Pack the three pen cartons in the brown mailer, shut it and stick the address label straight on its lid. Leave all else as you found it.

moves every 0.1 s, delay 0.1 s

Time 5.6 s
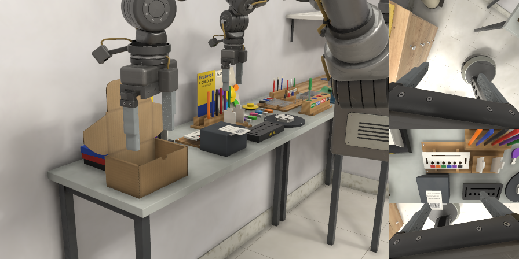C518 R535592648500600500543500590110e594507659 L484571447500600500543500590110e539481418

hold
B504500495
B516500483
B531499466
R497503504 L496501504 B545498451
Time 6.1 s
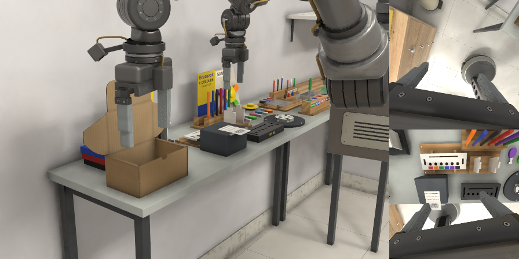C518 R536591651499600500545500589110e594507661 L480571452499600501545500589110e535481421

L495502506 B554497442
R499503504 L497500505 B559497439
B557497440
B551497446
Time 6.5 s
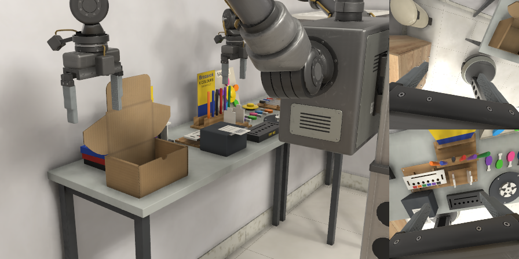C518 R540592680500600500561500579110e600507678 L446571496500600500562500579110e493481455

R502498498 B540498456
L502499498 B526499473
R501498497
L503499494
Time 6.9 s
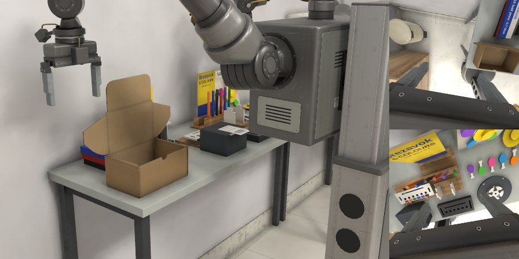C518 R544592694500600499568500573110e604507685 L434571519500600499568500573110e477481473

L503499494
hold
hold
hold
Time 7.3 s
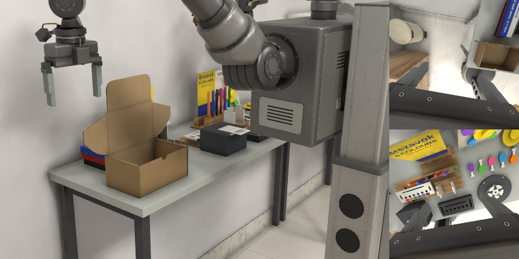C518 R544592692500600500568500573110e604507685 L435571516500600500568500573110e477481472

R500500500
hold
hold
hold
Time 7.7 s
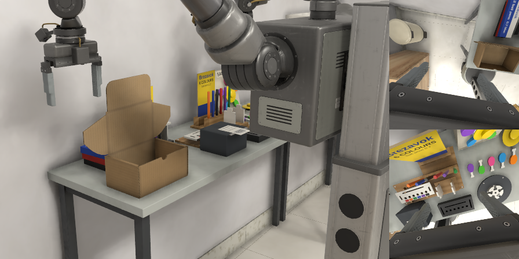C518 R544591692500600500568500573110e604507685 L435571516500600500568500573110e477481472

L500500501501500500491
L499501503507499499500
L498503505514498498475
L497505507524496496500
